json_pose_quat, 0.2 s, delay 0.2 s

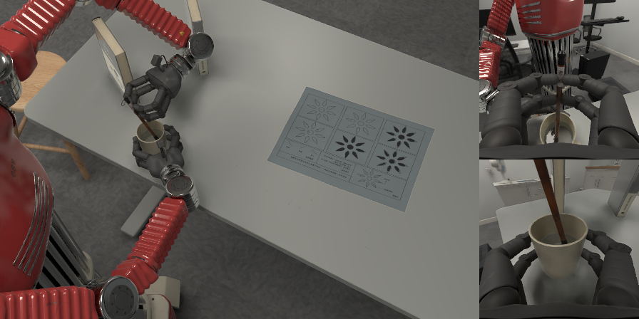R 287 361 51, -42 87 -26, 90 43 0, 68, tips 18 -42 147, 18 42 147, -18 42 147, -18 -42 147. L 260 350 187, -67 -71 -20, -71 69 -8, 3, tips 18 11 129, 18 -8 130, -18 -9 129, -18 10 130. Camera 565 -512 1319, -3 54 -84, 100 0 -3
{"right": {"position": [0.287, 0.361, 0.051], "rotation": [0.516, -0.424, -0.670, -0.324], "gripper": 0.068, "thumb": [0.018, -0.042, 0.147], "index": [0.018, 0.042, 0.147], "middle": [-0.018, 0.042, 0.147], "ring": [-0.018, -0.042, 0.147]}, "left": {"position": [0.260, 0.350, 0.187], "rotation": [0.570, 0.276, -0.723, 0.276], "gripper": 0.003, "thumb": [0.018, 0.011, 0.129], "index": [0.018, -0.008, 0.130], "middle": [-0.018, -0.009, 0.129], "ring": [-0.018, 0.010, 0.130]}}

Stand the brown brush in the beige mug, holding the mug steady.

{"right": {"gripper": 0.053, "thumb": [0.018, -0.029, 0.145], "index": [0.018, 0.022, 0.144], "middle": [-0.018, 0.023, 0.144], "ring": [-0.018, -0.022, 0.144]}, "left": {"position": [0.260, 0.350, 0.181], "rotation": [0.568, 0.276, -0.724, 0.277], "gripper": 0.000, "thumb": [0.018, 0.007, 0.127], "index": [0.018, 0.000, 0.124], "middle": [-0.018, -0.001, 0.124], "ring": [-0.018, 0.000, 0.123]}}
